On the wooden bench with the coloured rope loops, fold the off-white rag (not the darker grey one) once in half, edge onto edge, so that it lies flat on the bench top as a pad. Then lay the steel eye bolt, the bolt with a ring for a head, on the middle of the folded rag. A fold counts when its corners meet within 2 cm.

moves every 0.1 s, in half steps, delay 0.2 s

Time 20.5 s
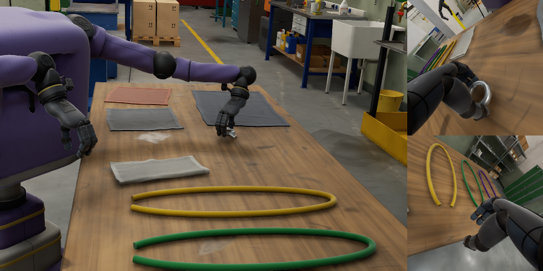C519 R433608527500600499582500443037t517514605i526567607m507567607e357562487 L528637659499600499548501588054t515496605i526427606m507427606e471590685

L439470420t504476498
L437476418
L437480418
L437486416
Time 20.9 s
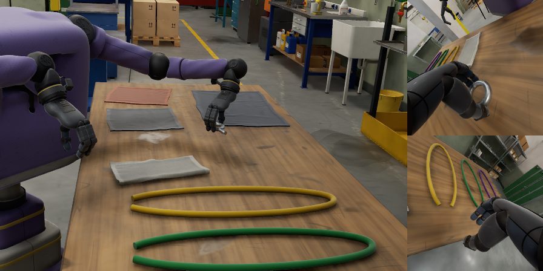C519 R432608527500600499582500443037t517514605i526567607m507567607e357562487 L517630645499600499548501588054t516496605i526427606m507427606e466593694

L437490416
L437494416
L437498416
L437500416
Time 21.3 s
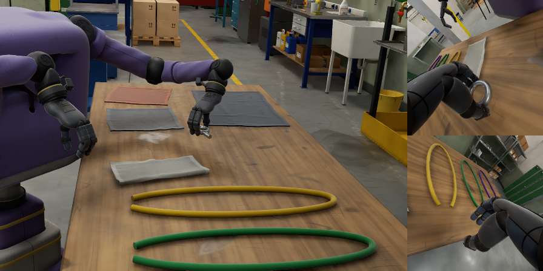C519 R432608527500600499582500443037t517514605i526567607m507567607e357562487 L504628627500600499548501588054t517497605i526427606m507427606e464597694

L437504416
L437506418
L437510418
L439514420
